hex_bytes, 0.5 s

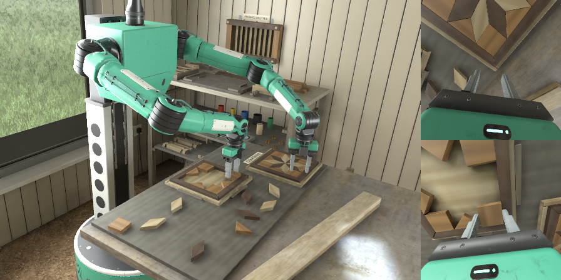R 128 735 1405, 0 100 0, 56 0 83, 53. L 397 695 1386, 0 100 0, 99 0 -13, 50. Base. Camera 1511, 2 39 92, 100 -5 0

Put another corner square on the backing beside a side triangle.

7DB82783E80580980660E8008008008008008008BE800800800
